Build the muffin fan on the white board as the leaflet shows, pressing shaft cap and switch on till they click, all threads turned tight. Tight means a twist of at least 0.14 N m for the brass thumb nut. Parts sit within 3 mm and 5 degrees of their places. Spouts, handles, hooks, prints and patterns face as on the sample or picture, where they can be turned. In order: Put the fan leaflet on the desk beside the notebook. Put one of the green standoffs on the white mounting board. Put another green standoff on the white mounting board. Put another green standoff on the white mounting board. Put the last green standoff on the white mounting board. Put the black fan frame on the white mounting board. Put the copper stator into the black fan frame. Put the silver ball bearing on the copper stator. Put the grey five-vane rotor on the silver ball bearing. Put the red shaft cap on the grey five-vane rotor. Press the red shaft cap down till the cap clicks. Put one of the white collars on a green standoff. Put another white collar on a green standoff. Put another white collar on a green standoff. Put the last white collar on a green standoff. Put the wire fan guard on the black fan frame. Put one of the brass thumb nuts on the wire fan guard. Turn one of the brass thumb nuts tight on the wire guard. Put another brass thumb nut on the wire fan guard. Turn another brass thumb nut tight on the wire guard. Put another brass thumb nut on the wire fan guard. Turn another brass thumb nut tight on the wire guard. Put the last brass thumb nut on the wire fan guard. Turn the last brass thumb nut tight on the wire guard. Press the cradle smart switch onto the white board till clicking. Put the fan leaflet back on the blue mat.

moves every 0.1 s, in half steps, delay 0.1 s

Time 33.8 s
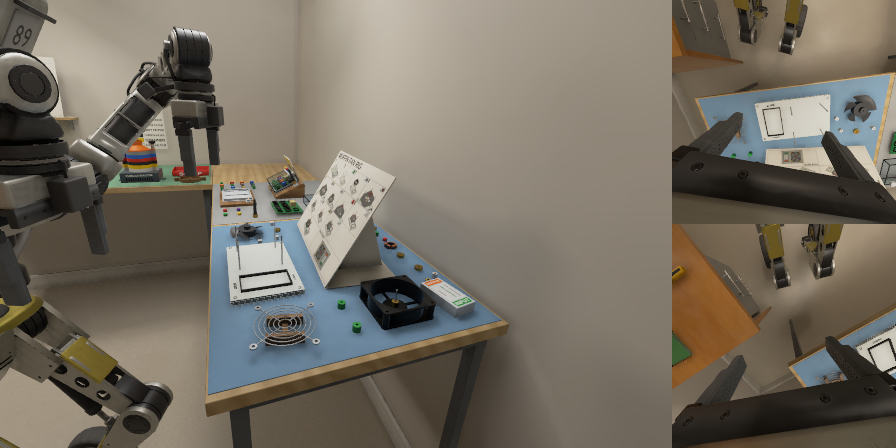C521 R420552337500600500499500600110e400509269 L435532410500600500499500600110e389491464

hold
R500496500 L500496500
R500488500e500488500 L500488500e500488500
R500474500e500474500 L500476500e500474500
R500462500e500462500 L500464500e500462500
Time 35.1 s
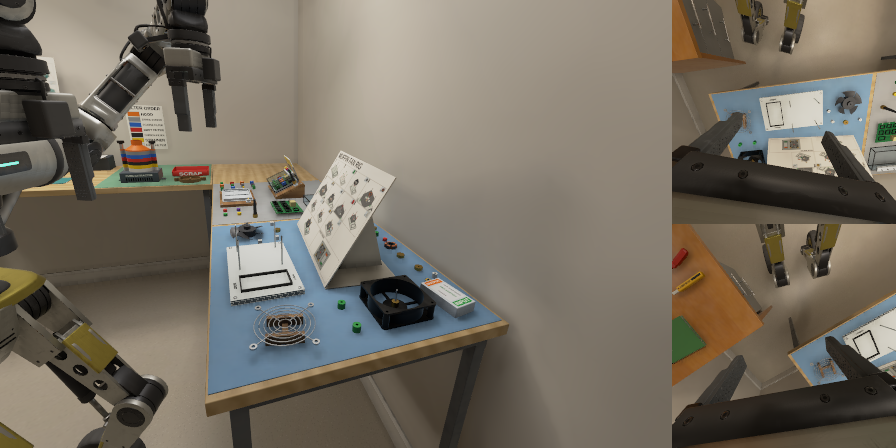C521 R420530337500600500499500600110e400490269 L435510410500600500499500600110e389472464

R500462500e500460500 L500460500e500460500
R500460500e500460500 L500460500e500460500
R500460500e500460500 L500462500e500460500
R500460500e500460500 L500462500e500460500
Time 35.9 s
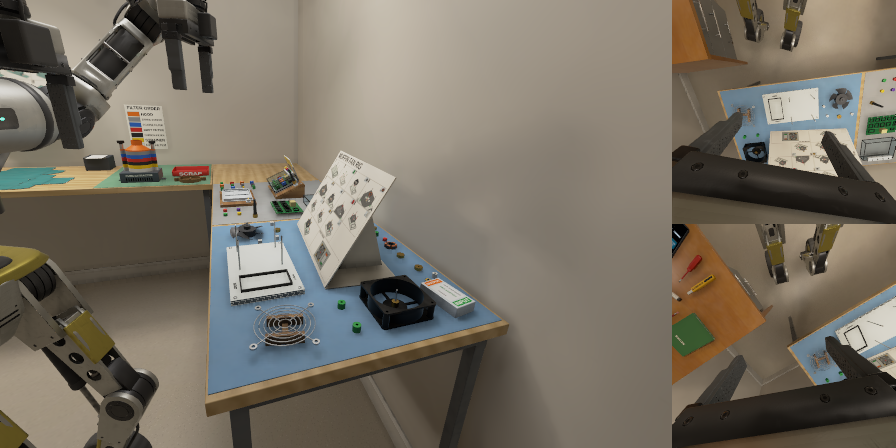C521 R420514337500600500499500600110e400473269 L435494410500600500499500600110e389455464

R500484500e501476497 L500484500e501476504
hold
hold
R500498500
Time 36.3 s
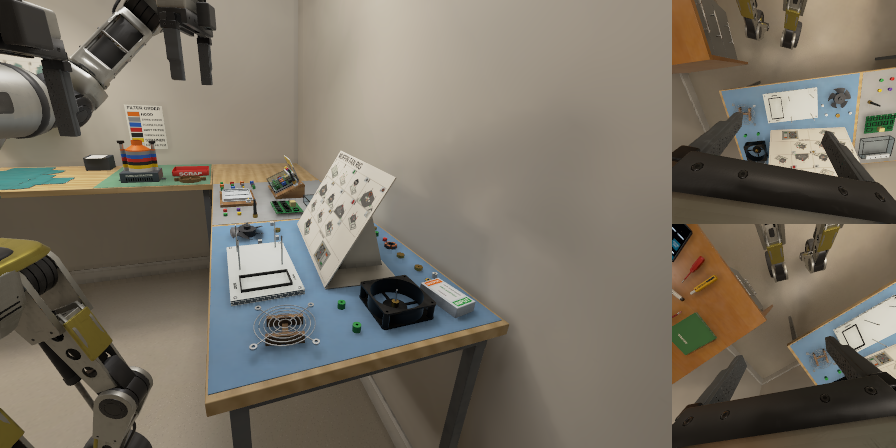C521 R420511337500600500499500600110e400468268 L435491410500600500499500600110e390450465

hold
hold
B500500502
B500500509
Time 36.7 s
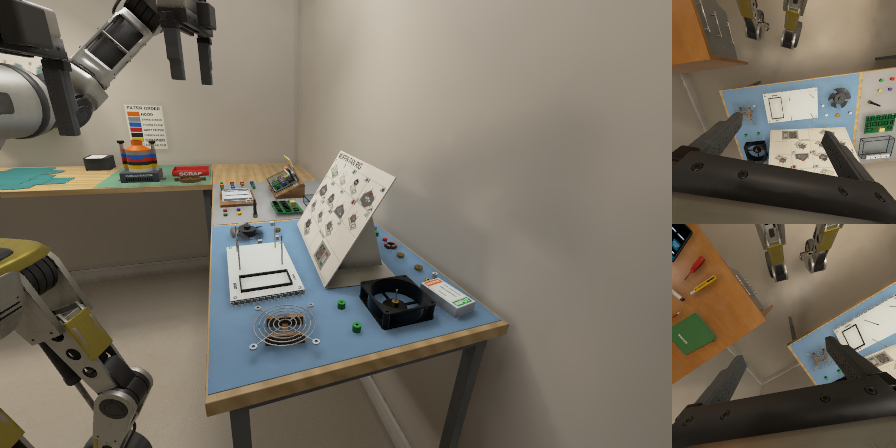C521 R420511337500600500499500600110e400468268 L435491410500600500499500600110e390450464

B500500519
B500500530
L499500503 B500500540
R501500502 B500500550
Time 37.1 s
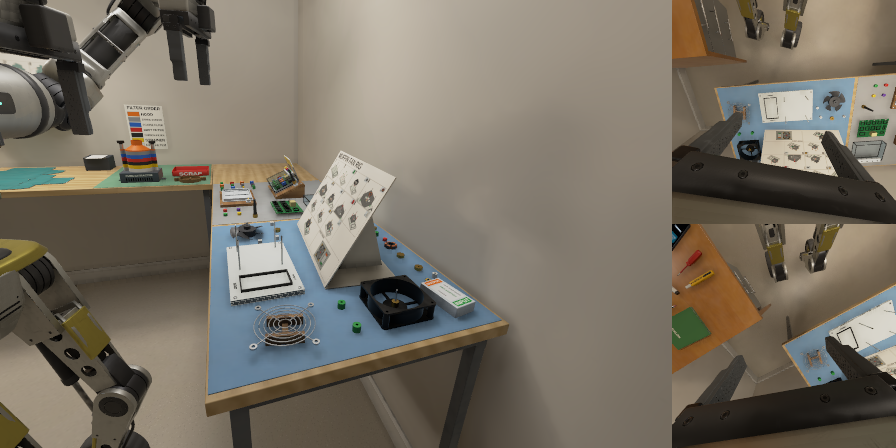C521 R422511342500600500493500600110e406468272 L432491416500600500492500600110e385450467

B500500558
B500500565
B500500571
B500500576
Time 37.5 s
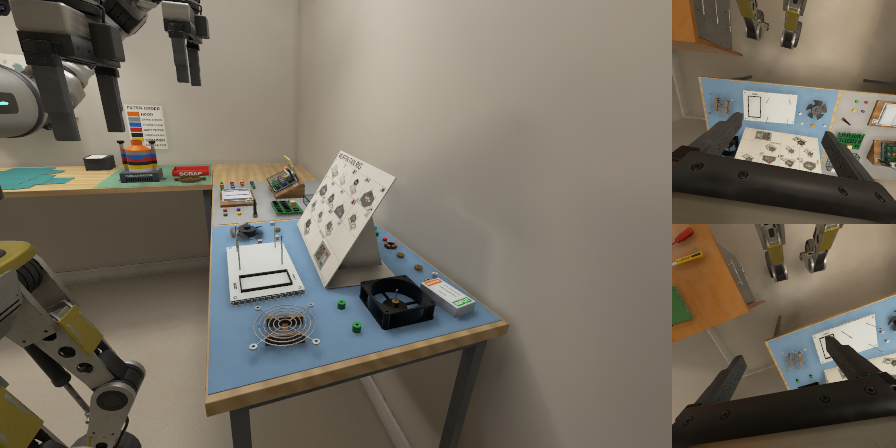C521 R426511357500600500475500597110e421468284 L423491432500600500475500597110e368450473

L499500503 B500500579
B500500580
B500500580
B500500579
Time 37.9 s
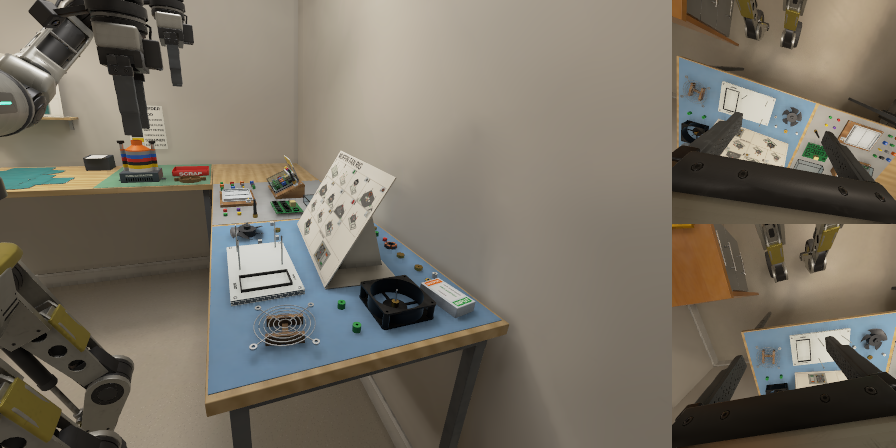C521 R427511377500600500453500588110e439468305 L406491449500600500453500588110e344450476

B500500577
B500500572
B500500566
B500500559
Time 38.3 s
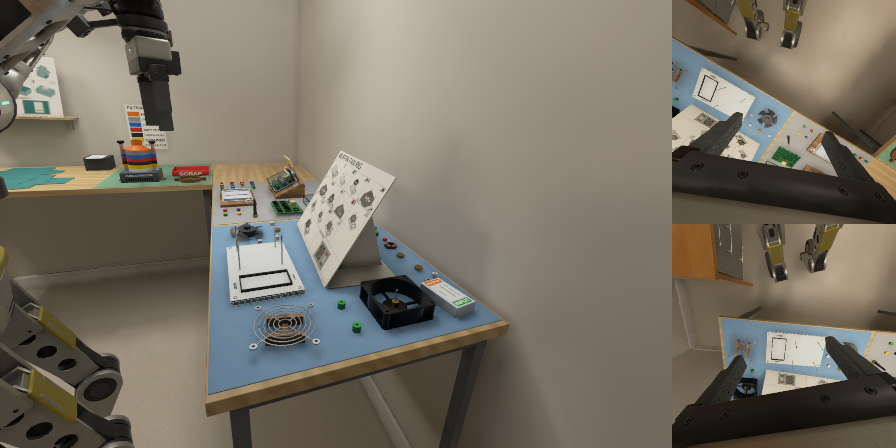C521 R423511396500600500435500576110e452468329 L387491462500600500434500576110e320450474

B500500551
L502500499 B500500541
B500500531
B500500521
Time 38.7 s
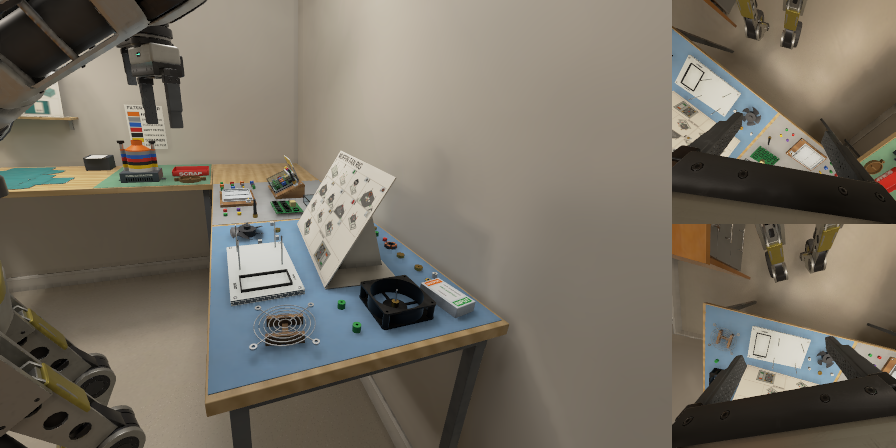C521 R419511408500600500424500565110e458468349 L373491467500600500424500565110e302450468

L502498499 B500500510
R501500497 B504500498
L501500497 B513500484
R503500501 B524499469
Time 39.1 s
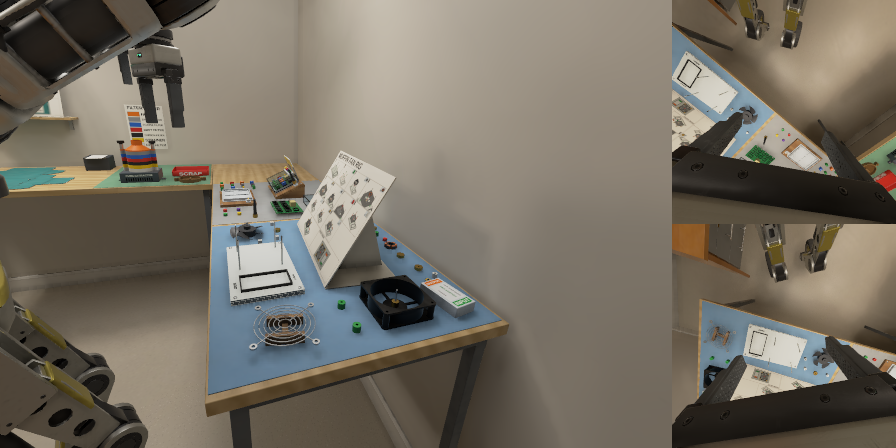C521 R419510409500600500423500564110e458468351 L373490468500600500423500564110e301450468

L506502504 B536499455
R504502500 B545498444
L504502500 B552497435
B557496429
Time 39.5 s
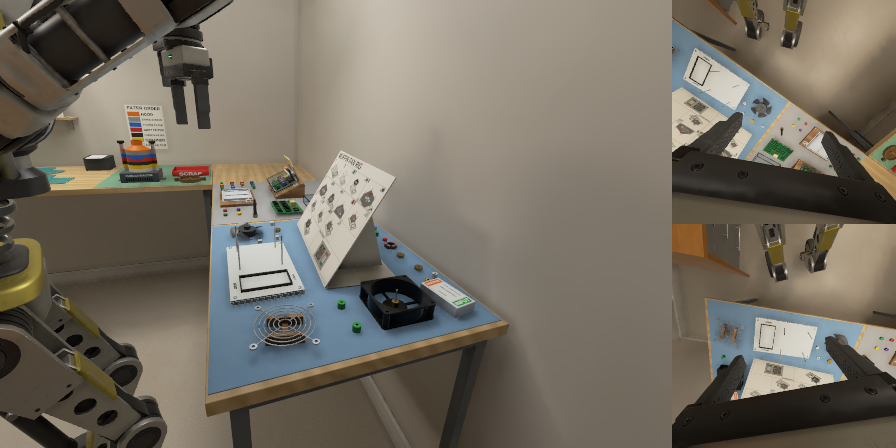C521 R438511410500600500435500576110e467468344 L402491475500600500435500576110e332450488

R502500499 B559496426
B559496426
B556496429
L499498498 B551497435
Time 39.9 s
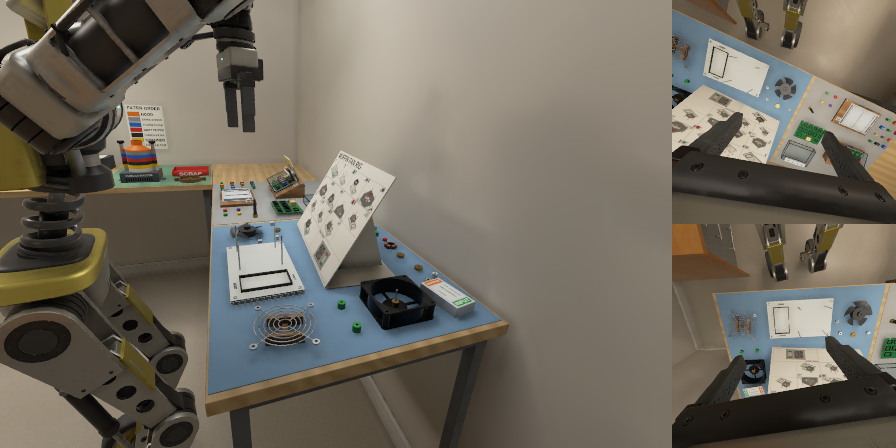C521 R462511406500600500453500588110e476468336 L442491477500600500453500588110e376450505

B544497445
B534498456
B523499470
L496498500 B512500484
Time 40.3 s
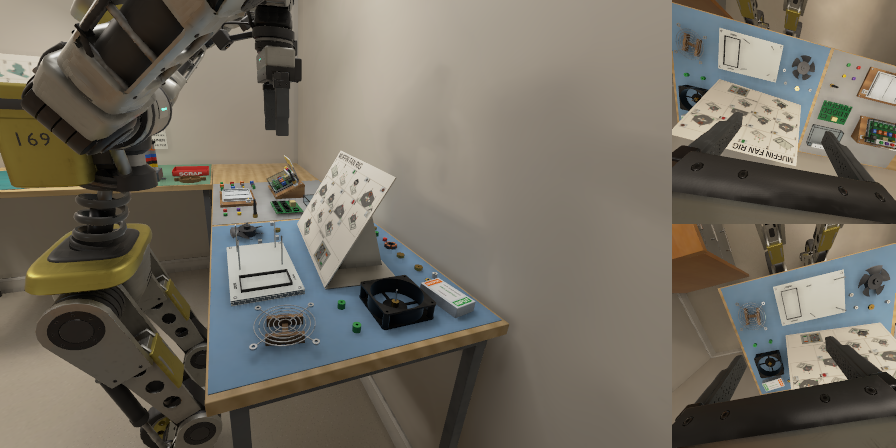C521 R476511400500600500465500594110e480468330 L465491474500600500465500594110e401450509

R496498501 L494498502 B507500496
B512500501
B519500501
R505502502 B518500500
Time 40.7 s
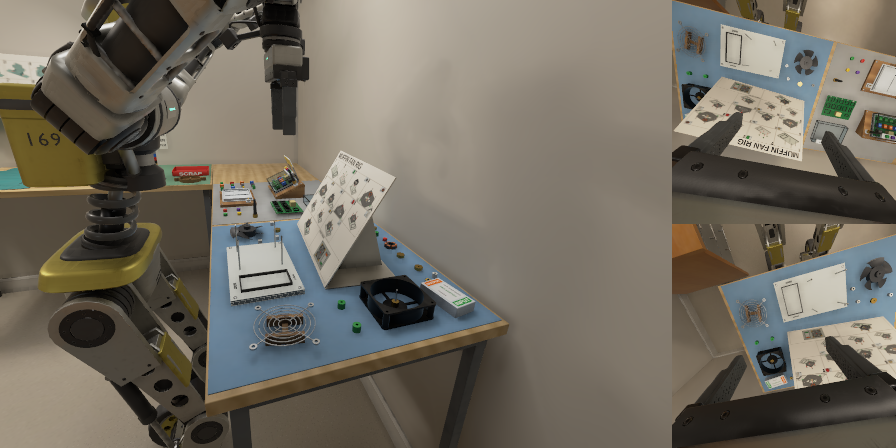C521 R479510401500600500466500594110e483468329 L469490475501600500466500594110e408450511

hold
hold
hold
hold
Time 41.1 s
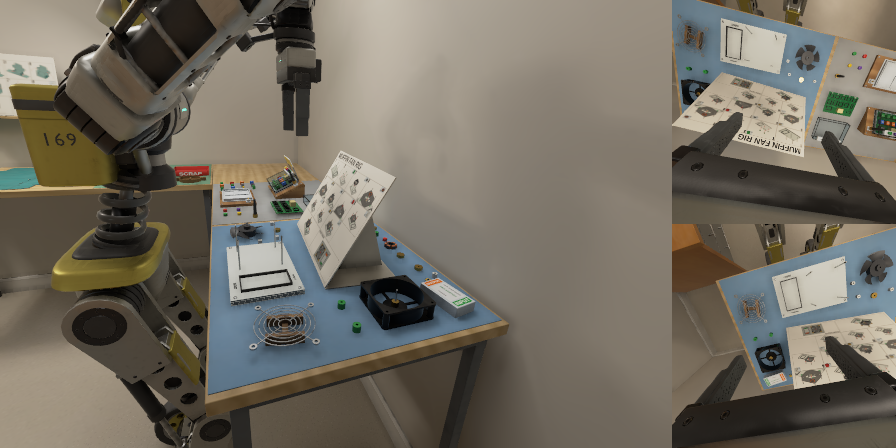C521 R482510402500600500466500594110e487468331 L472490476500600500466500594110e412450512

hold
hold
hold
R500500500500546500460 L500504504497494499460
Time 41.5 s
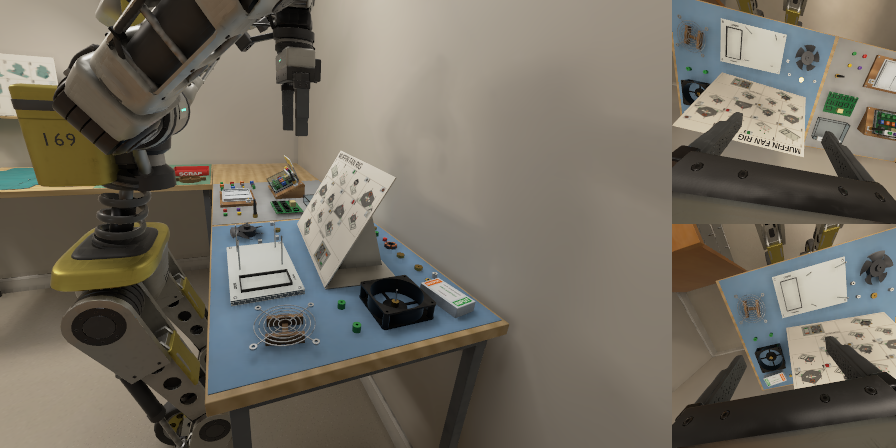C521 R483510402500600500466500594110e487468331 L473491476500600500466500594110e412450512

R500500500500590500460 L499512513495486498460
R500500500500608500460e481474495 L498526522490476497460
R500500500500610500474 L496536527486470497463
R500500500500610500500 L496544532483466496500
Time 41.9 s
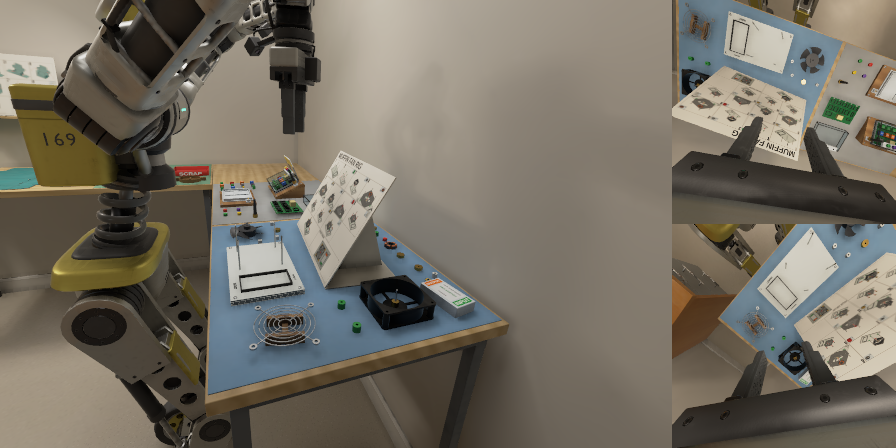C521 R483511402500600500528500596044e485465330 L473494479502600495454505589043e410452515

R500500500500610500500e480474497 L496546532483466496500
R500500500500612500500 L497546531482466498500
R498498501500612500500e476472499 L497548531483466500500
R500500500500610500500 L497550531483466500500e474552538
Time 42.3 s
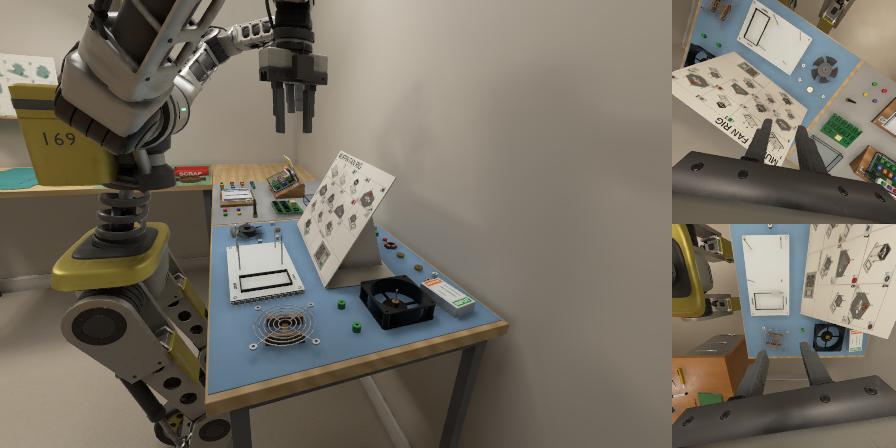C521 R483511402500600500589500546044e481460330 L472504486506598483434517573033e404459524

R500500500500610500500 L496548532481466501500
R501500502500610500500e473472502 L496548534481466501500
R500500500500610500500 L497548531482466503500
R500498500500610500500e486486501 L497550531481466506500e476554527
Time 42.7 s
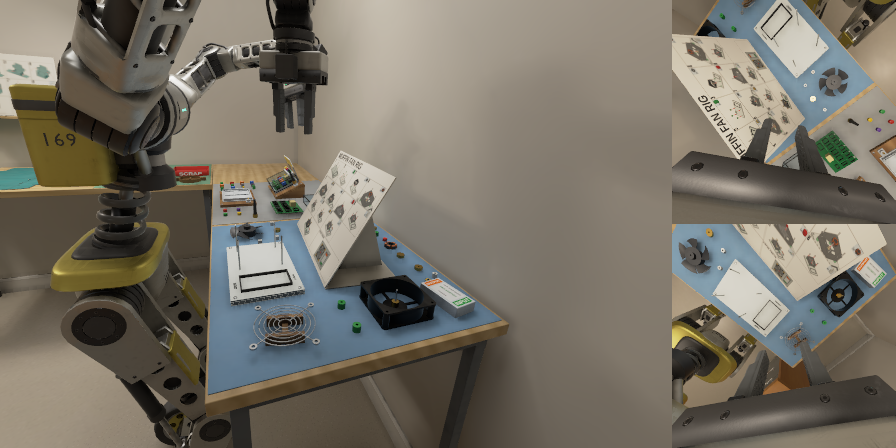C521 R483511402500600500594500467044e475454330 L471515493511595472418525551033e398469531

R500500500500610500500e498498501 L496550532481468506500
R502500499500610500500e502500499 L496550534479468506500
R500500500500612500500e500500500 L496548532479468506500e474552517
R500500500500612500500e501500502 L496550532480468508500
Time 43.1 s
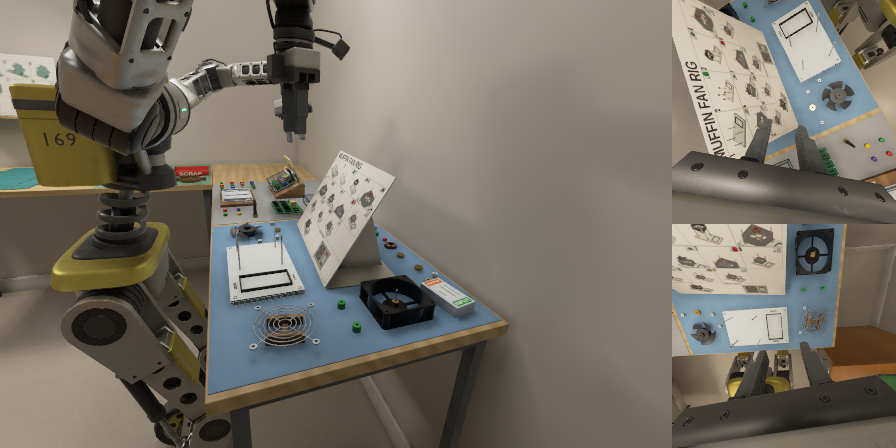C521 R483510402500600501541501409044e473452330 L471525500515591461407526526033e393480536

R501500502498604501500e498496505 L496552534480470508500
R507498512501572502500 L498550533480470510500
R514498529503538501500 L497550531478470511500e485536506
R524502551505526502500 L497552531477470511500e487536505
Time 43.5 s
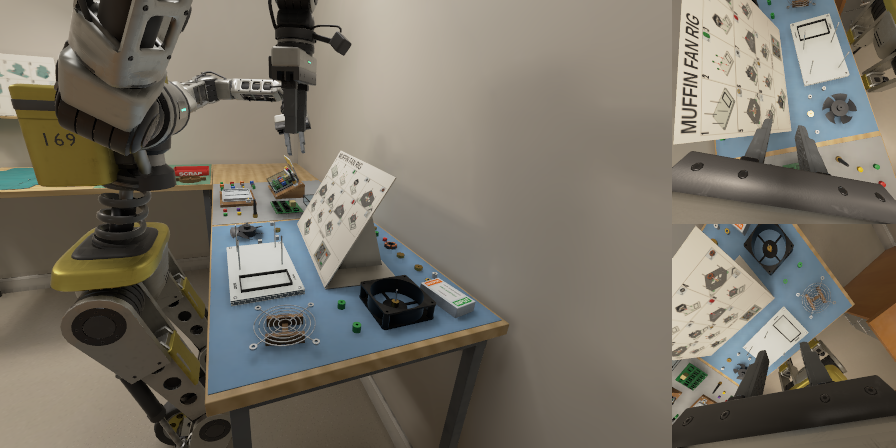C521 R484510404500600501479501402044e473451331 L470536507518585451402521500033e388489538

R534506568508530503500 L496554534477470511500
R539510577509536505500 L496554534477472513500
R539514577509536505500 L496554532479474513500
R539516577509536505500 L498550527481478512500
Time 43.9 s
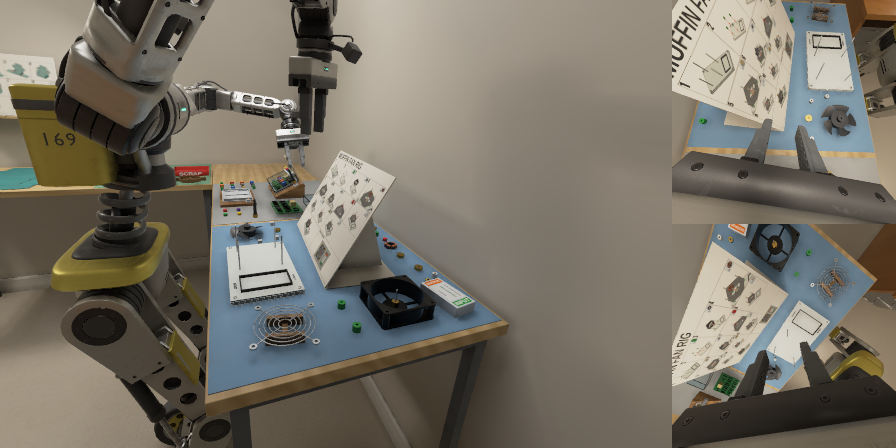C521 R491512418497600506457505410044e477449343 L469548514522578441403510476033e386495539

R540516579509536507500 L498542522485482510500
R540516579509536507500 L499528513490488506500
R540518579507536508500 L499518507495494504500
R539518577507536508500 L499508503
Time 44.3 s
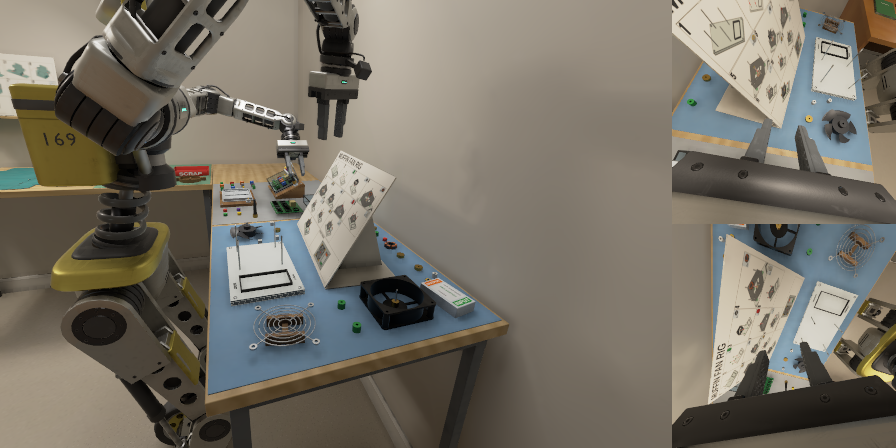C521 R500515435495599513434507425044e481451357 L469556518524573436406500465033e387498539

R539520577508536510500
R539520577508536510500
R539520577506536510500
R538522580506536510500
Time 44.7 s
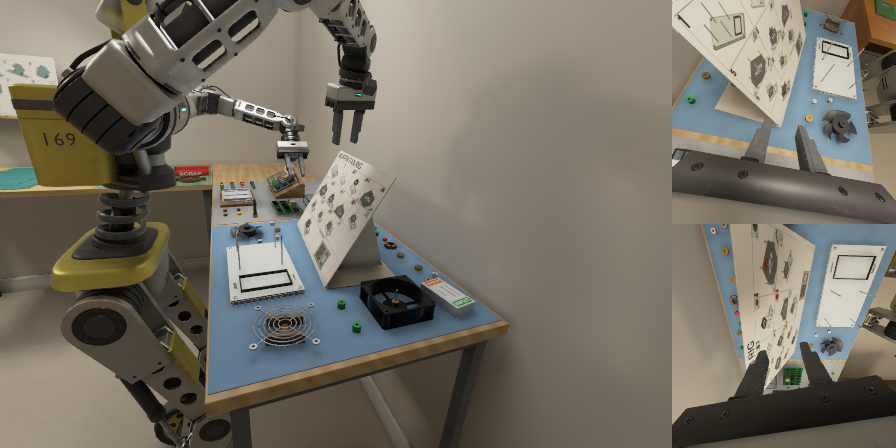C521 R509519451492598520416504446044e485457372 L469556518524573436407500464033e387498539

R537524576506536510500
R532524565506530510500
R526522550505522507500
R517518532503514503500
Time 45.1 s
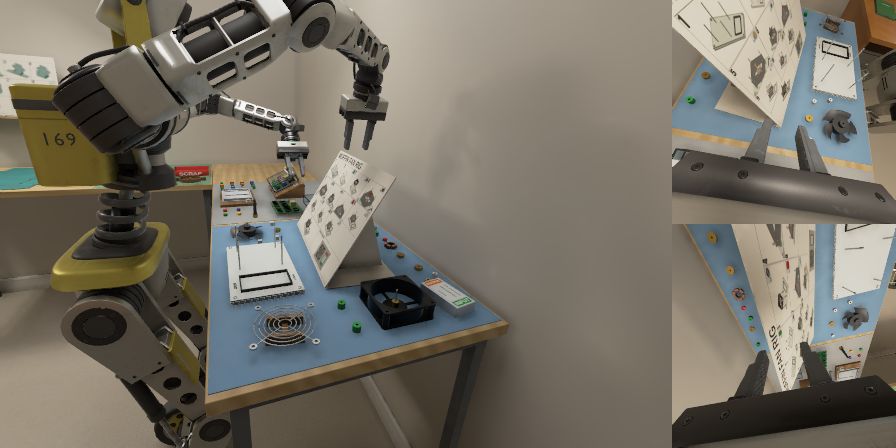C521 R517525467489596527405498469044e487468390 L469556518524573436407500464033e387498539

R509512516503508501500
R504506505
hold
R500500500500500500500
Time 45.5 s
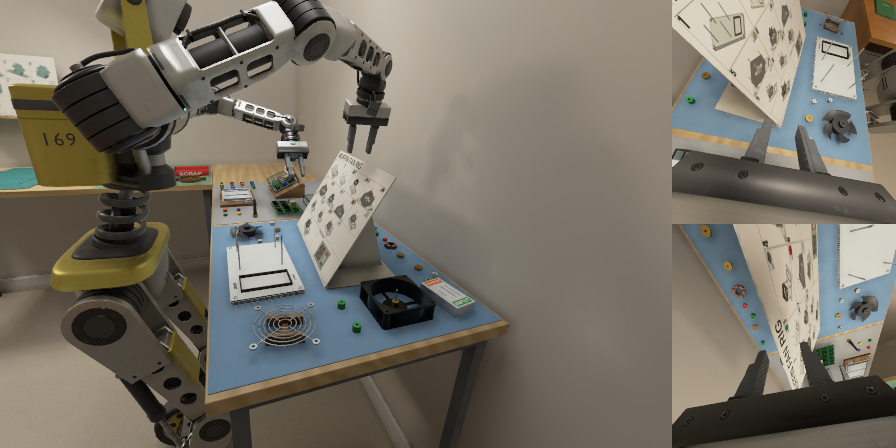C521 R518527469490595528404498472044e488470392 L469556518524573436407500464033e387498539

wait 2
Re506508498
Re513518495
Re519524493
Re518524491
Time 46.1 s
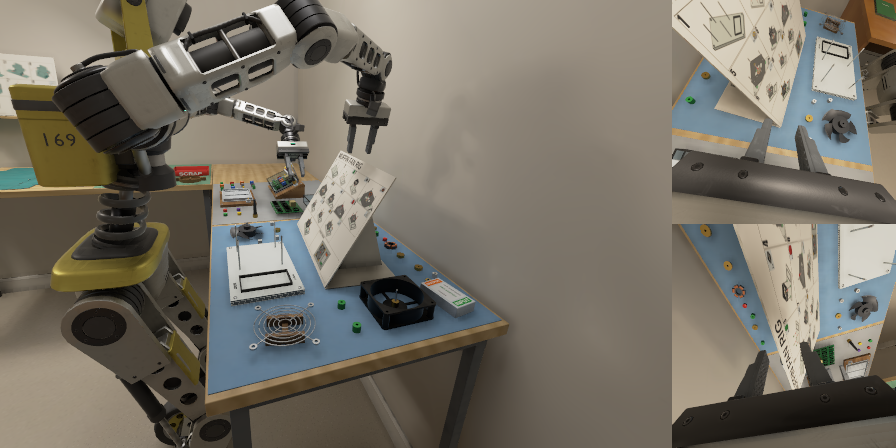C521 R518527469490595528404498472044e489472391 L469556518524573436407500464033e387498539

R500500500e517526493
R498506501e514524497
R499524503e512524497
R497542508
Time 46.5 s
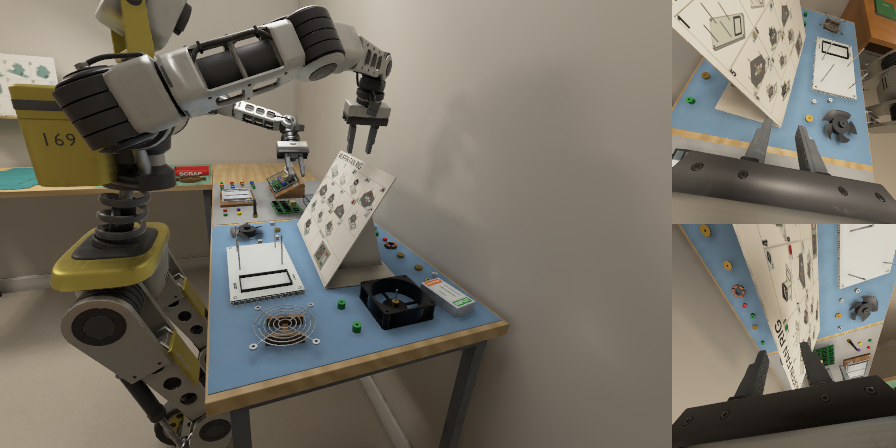C521 R518528469490595528404498472044e493479389 L469556518524573436407500464033e387498539

R493554509
R490554508497500499500
R485534500490500497500
R477508490483500494500
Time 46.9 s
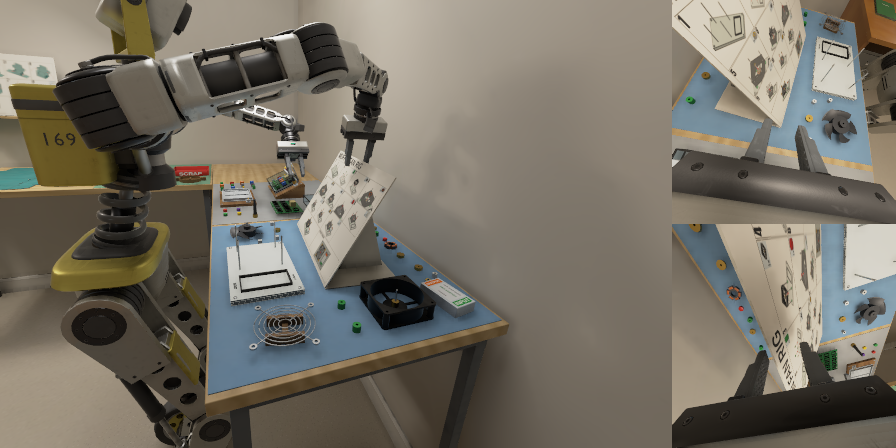C521 R517538471490596526404498472044e493482391 L469556518524573436407500464033e387498539

R465488482473500491500
R455482475466500490500
R452482472463498489500
R452482472463498489500
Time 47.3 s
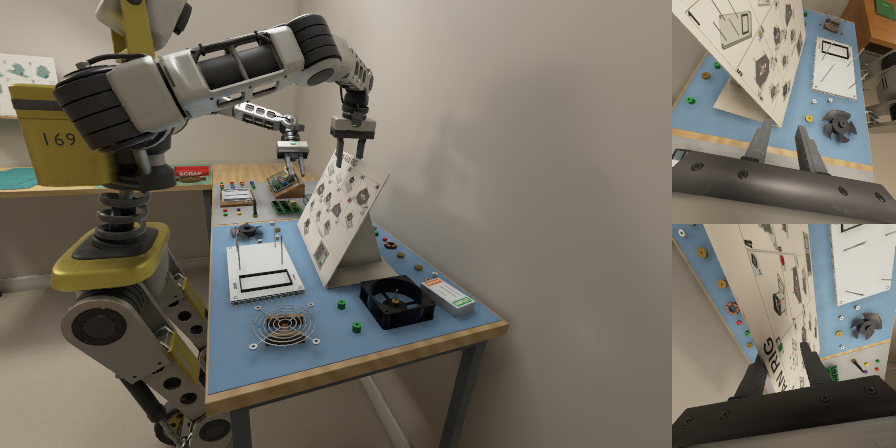C521 R510537467495599509404498473044e490477394 L469556518524573436407500464033e387498539

R450482472463500489500
R450484472463500489500
R450486471463498489500
R450488472464498491500
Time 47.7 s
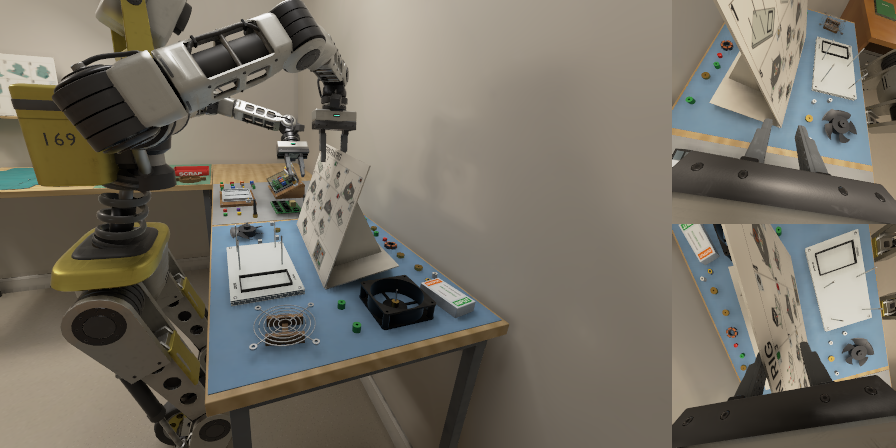C521 R500533462503598482404498472044e482472401 L469556518524573436407500464033e387498539

R453490474467500492500
R459492478471500492500
R472494483478500494500
R483496490486500497500
